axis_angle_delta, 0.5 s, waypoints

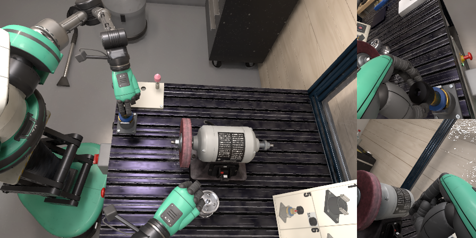R 621 -83 230, 32 62 -71, 42 58 70, 0, tips 21 44 80, 17 48 125, 6 44 75, -10 40 66, -22 39 60. L 368 158 137, 0 0 -100, -48 88 0, 35, tips 15 -22 124, 24 -72 126, 6 -72 125, -10 -43 56, -22 -42 51. Base. Camera 570 -249 893, -2 47 -88, 98 19 8

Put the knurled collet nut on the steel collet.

right position: 0.1 0.0 0.0; rotation: -0.02 0.74 -0.67 0.6; thumb: 0.0 0.0 0.0; index: 0.0 0.0 0.0; middle: 0.0 0.0 0.0; ring: 0.0 0.0 0.0; little: 0.0 0.0 0.0
left position: 0.0 0.0 -1.2; gripper: 2.1; thumb: 0.1 -2.1 -0.5; index: -0.1 1.2 -0.3; middle: 0.0 1.1 -0.3; ring: 0.0 0.0 0.0; little: 0.1 0.1 0.0
base: 0.0 0.0 0.0
